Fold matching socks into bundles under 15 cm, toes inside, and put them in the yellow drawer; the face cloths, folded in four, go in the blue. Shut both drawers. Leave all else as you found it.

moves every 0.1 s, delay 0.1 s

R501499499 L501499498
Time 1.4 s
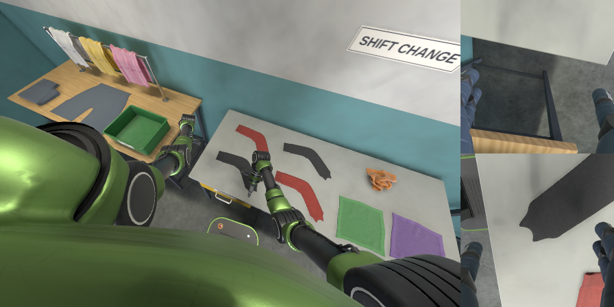C562 R534734321500600500530500595126t500425646i512574647m488574647e551651257 L433729379500600500470500405126t500575645i512426647m488426647e446636317 E518561

E491499
E468497
L500498499 E434494
E400491
E372488
E357487
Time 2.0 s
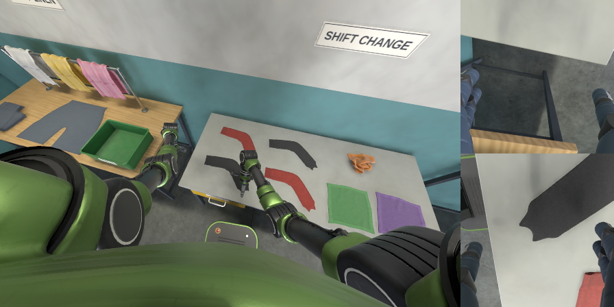C561 R523734325500600500517500599126t500425646i512574647m488574647e549652263 L416730368500600500483500401126t500575645i512426647m488426647e436637309 E502560

E356487
E371488
R501500499 E399490
E436494
hold
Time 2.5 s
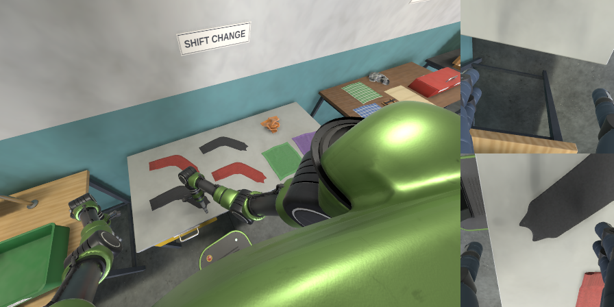C556 R453729320500600500450500586126t500425646i512574647m488574647e512646290 L343724284500600500550500414126t500575645i512426647m488426647e397632252 E464556

hold
hold
hold
hold
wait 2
B505502498
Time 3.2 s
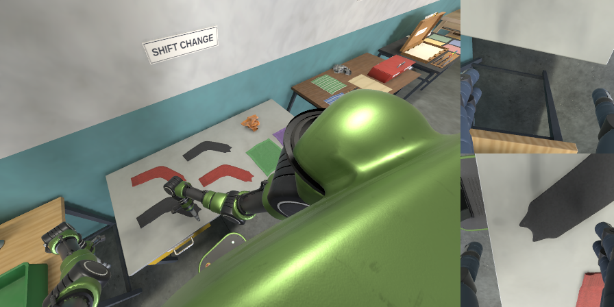C556 R445733310500600500436500577126t500425646i512574647m488574647e509651290 L342729256500600500564500423126t500575645i512426647m488426647e401636234 E460556

B514506495
B526511491
B537514488
B545517485
B550519483
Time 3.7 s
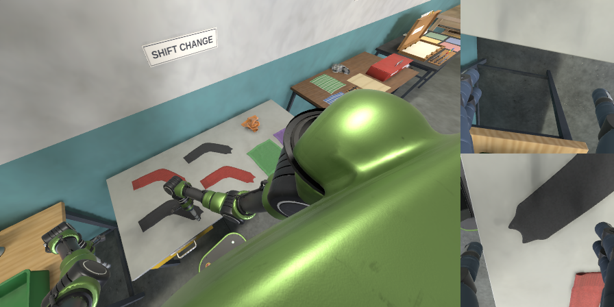C556 R437734309500600500435500576126t500425646i512574647m488574647e498652292 L336730254500600500565500424126t500575645i512426647m488426647e391637235 E460556

B551520482
B550519483
B545517485
B538515487
B528511490
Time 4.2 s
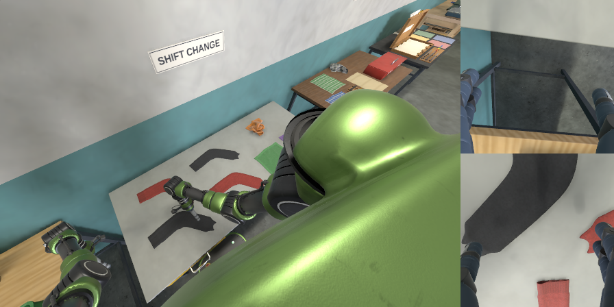C555 R440734312501600500436501577126t500425646i512574647m488574647e503651292 L338730259501600500564499423126t500575645i512426647m488426647e395637237 E460556

B518507493
hold
hold
hold
hold
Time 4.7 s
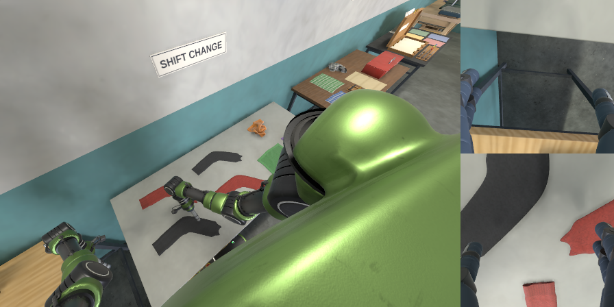C556 R446734308500600500436500577126t500425646i512574647m488574647e510651288 L343729255500600500564500423126t500575645i512426647m488426647e403637232 E460556

hold
hold
hold
hold
hold
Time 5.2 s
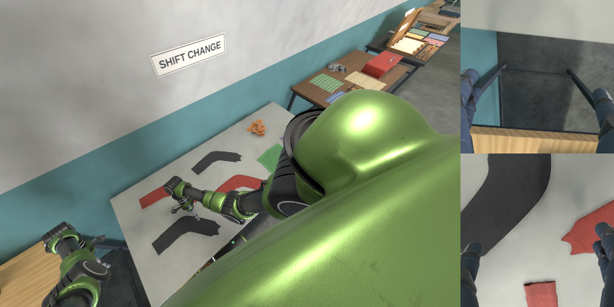C556 R440735311501600500436501577126t500425646i512574647m488574647e504652291 L338730258501600500563500423126t500575645i512426647m488426647e396637235 E460556

hold
hold
hold
hold
hold
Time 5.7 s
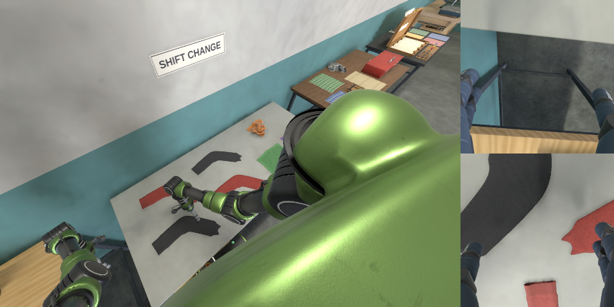C556 R441735311500600500436500577126t500425646i512574647m488574647e504652291 L338730258500600500563500423126t500575645i512426647m488426647e396637235 E460556

E512501
E538504
E572507
E602510
E619512
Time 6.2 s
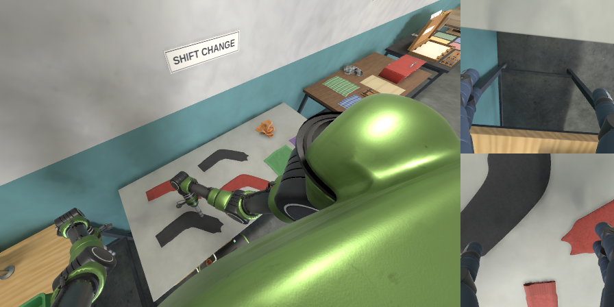C557 R450736311500600500441500581126t500425646i512574647m488574647e512654287 L344732264500600500559500419126t500575645i512426647m488426647e401639238 E467557

E617512
E597510
E562506
hold
hold
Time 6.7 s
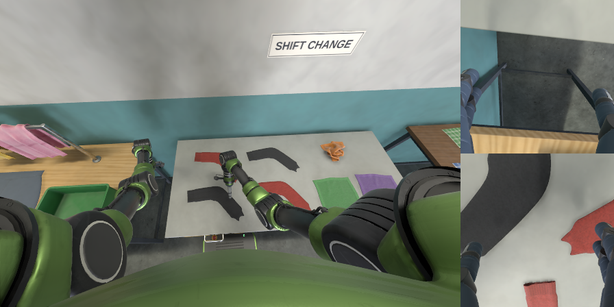C560 R504733326500600500493500600126t500425646i512574647m488574647e545650272 L390728342500600500507500400126t500575645i512426647m488426647e424635290 E498560

hold
hold
hold
hold
R501498500500504500500t500504500i500496500m500496500 L505498499500497500500t500496500i500504500m500504500
R501497502500509500500t500512500i500488500m500488500 L510498500500493500500t500488500i500512500m500512500
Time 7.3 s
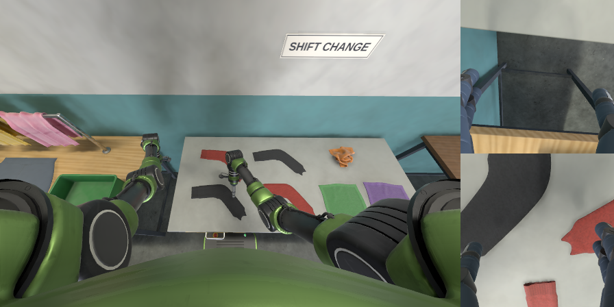C560 R511733326500600500500500600126t500425646i512574647m488574647e548650270 L398728350500600500500500400126t500575645i512426647m488426647e428635295 E500560

R502495505500516500500 L516497501500489500500t500488500i500512500m500512500
R503493507500521500500t500511499i500489499m500489499 L520497503500486500500t500489500i500511500m500511500
R503492508500524500500t500511499i500490499m500490499 L523496504500484500500t500489500i500511500m500511500
R503491507500525500500t500511500i500489500m500489500 L524495505500483500500t500489500i500511500m500511500
R502491508500525500500t500512500i500488500m500488500 L524494505500482500500t500489500i500511500m500511500
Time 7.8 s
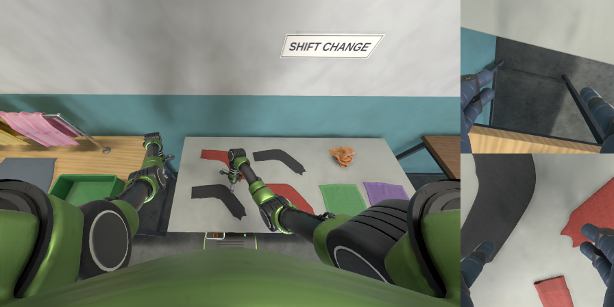C560 R511731328500600499522501597097t500442645i512556646m488556646e549650270 L404727351500600500515500401098t500558646i512443647m488443647e430636295 E500560

R502490508500525501500t500513500i500487500m500487500 L524494506500482500500t500489500i500511500m500511500
R502490508500525501500t500512500i500488500m500488500 L524493506500482500500t500489500i500511500m500511500
R503489508501525500500t500512500i500488500m500488500 L524493507500482500500t500489500i500511500m500511500
R503489508501525500500t500512500i500488500m500488500 L524492507501482500500t500489500i500512500m500512500
R503489508501525500500t500504500i500497500m500497500 L524492508501482500500t500488500i500512500m500512500
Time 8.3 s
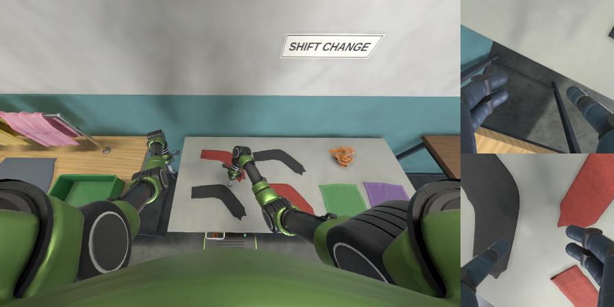C560 R512727332500600500553500585062t500460645i512539647m488539647e551651268 L413725354500600500538500408066t500542646i512459647m488459647e432637295 E500560

R503489508500526500500t500515497i500489498m500489498 L523491508501483500500t500495499i500504499m500504499
R504489508500526500500t500504500i500495500m500495500 L523491509500483500500t500484496i500513497m500513497
R504488508500525500500t500513498i500490499m500490499 L523491509500483499500t500496499i500503499m500503499
R503488509500525501500t500498501i500500501m500500501 L523490509500482499500t500486497i500511498m500511498
R503488509501525501500 L523490510500482500500t500505502i500497502m500497502
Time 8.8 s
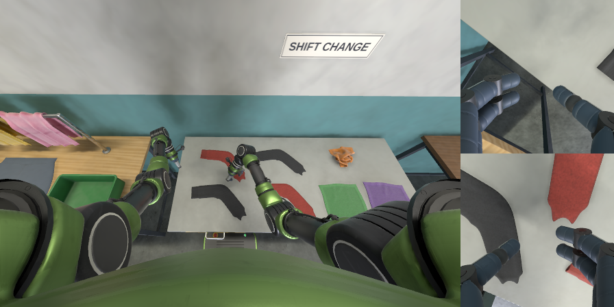C560 R513723335500600500578500562038t500473644i512528646m488528646e553652266 L421723358500600500559500419038t500527644i512472645m488472645e435638294 E500560

R503488508500525501500 L523490510500482500500i500497501m500497501
R504487508500525500500 L523490510500483500500
R504486508500525500500 L523490510501483500500
R504486508500526500500 L523489510501485500500t500501500
R504487508501526500500 L523489511501486500500
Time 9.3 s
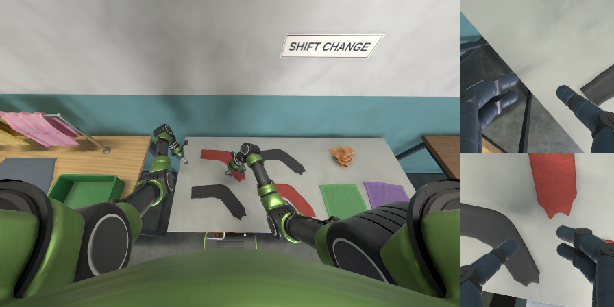C560 R514718339500600499594500533044t500469645i512530647m488530647e555653263 L430719362499600500576500435045t500532646i512470646m488470646e437639293 E500560

R504486508501525500500 L523488512500487499500
R504486508501525500500 L523487513500488499500
R504485509500525500500 L522486514500488499500
R504485509500525500500 L522485515500488500500
R504484509500525500500 L522484516500488500500
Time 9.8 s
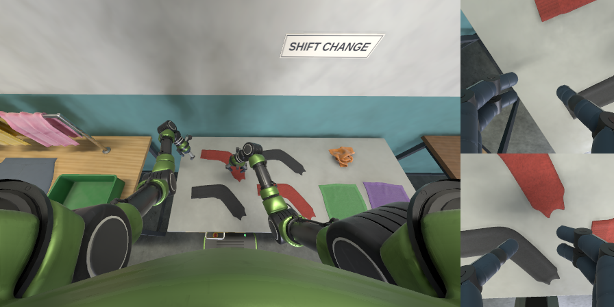C560 R515713343500600500600500500045t500469645i512530647m488530647e556653259 L438715367500600500586500449045t500532646i512470646m488470646e440639294 E500560

R505484508500525500500 L522483516501488500500
R505483508501525500500 L522482517501489500500
R505483508501525500500 L522482517501489500500
R505482508501525500500 L522481518500489500500
R505482508500525500500 L521481519500488500500
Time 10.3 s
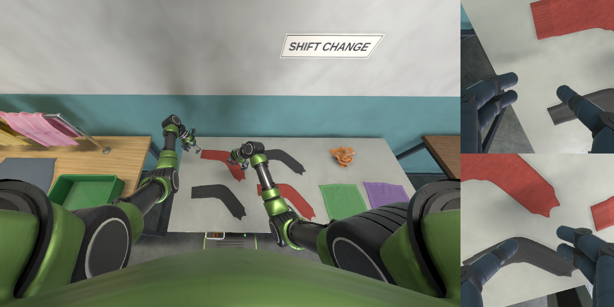C560 R517707346500600500594500467045t500469645i512530647m488530647e557654257 L447708374500600500593500462045t500532646i512469646m488469646e442638296 E500560

R505482508500525500500 L521480520500488500500
R505482509500526500500 L521480520500488499500
R505481509501526500500 L521479520500488499500
R505481508501525500500 L521478521501488500500
R505481508501524500500 L520478520501489500500
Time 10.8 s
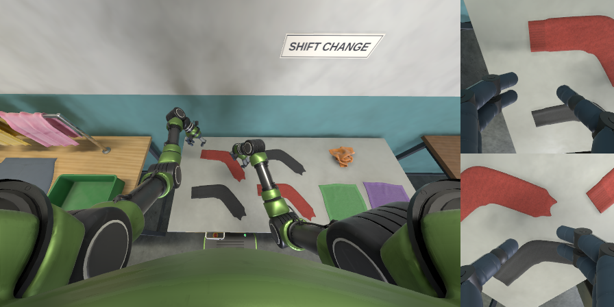C560 R519700350500600500578500437045t500469645i512530647m488530647e557654256 L454701382500600500597500477045t500532646i512469646m488469646e445635300 E500560

R505483507500522500500 L519480520501490500500
R505484507500520500500 L516482517500491500500
R504487505500516500500 L513486514500493500500
L508490509500495500500
R501495501500506500500
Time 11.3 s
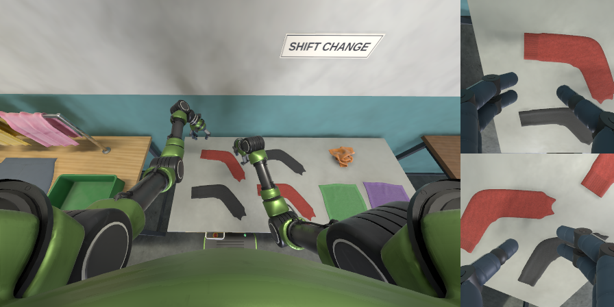C560 R520695353500600500558500419045t500469645i512530647m488530647e556654257 L461695390500600500599500490045t500532646i512469646m488469646e447631305 E500560

L502497500
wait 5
L501499498
R501499498
L501498497
hold
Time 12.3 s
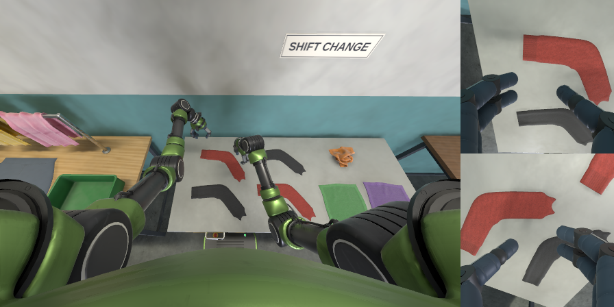C560 R520694353500600500556500417045t500469645i512530647m488530647e556654257 L461694390500600500600500491045t500532646i512469646m488469646e448631305 E500560

hold
L500499499
hold
hold
R500501499 L500500499
R500505499e500505501 L500504498e500504502
